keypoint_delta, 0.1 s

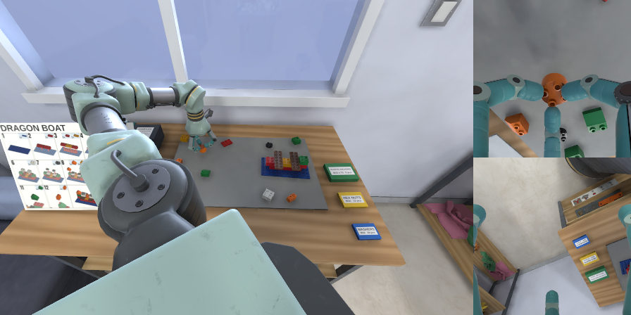R 425 226 -9, 0 100 0, -51 0 86, 142, tips 0 -82 147, 71 41 147, -71 41 147. L -149 549 591, 0 100 0, 100 0 3, 23, tips 0 19 132, 16 -9 133, -17 -9 132. Base. Head 59 46. Camera 608, 0 72 69, 100 0 0

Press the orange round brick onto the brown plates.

R500500500500500500500500500i500500500 L540482491485499499516499501t500496498i495503497m505503497 B500500500
